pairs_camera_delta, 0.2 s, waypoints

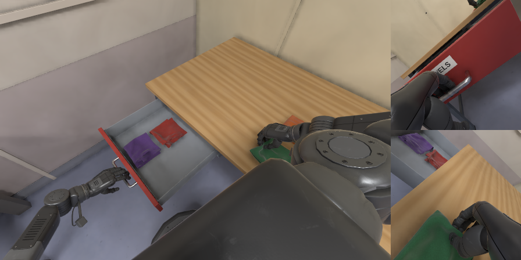R 281 65 671, 0 58 81, -70 -59 42, 0, tips 17 44 121, 21 60 125, 4 59 125, -13 55 122, -28 57 109. L -324 235 735, 30 28 91, -67 74 -1, 56, tips 15 -11 124, 21 -82 126, 4 -82 125, -13 -83 122, -28 -85 109. Base. Head -34 54. Camera 1414, 1 -57 -82

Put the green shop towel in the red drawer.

R: position x=-5 y=-13 z=-9 rotation rx=+0.3 ry=-0.3 rz=+0.2 grip=-1 thumb thumb_x=+1 thumb_y=+12 thumb_z=-5 index index_x=-1 index_y=-12 index_z=-4 middle middle_x=+0 middle_y=-4 middle_z=-2 ring ring_x=+0 ring_y=+1 ring_z=+0 little little_x=+0 little_y=+1 little_z=+0 | L: position x=+0 y=+0 z=+0 rotation rx=-0.2 ry=-0.3 rz=-0.1 grip=+1 thumb thumb_x=+0 thumb_y=+0 thumb_z=+0 index index_x=+0 index_y=+0 index_z=+0 middle middle_x=+0 middle_y=+0 middle_z=+0 ring ring_x=+0 ring_y=+1 ring_z=+0 little little_x=+0 little_y=-1 little_z=+0 | base forward=+0 left=+0 turn_left=+0.1
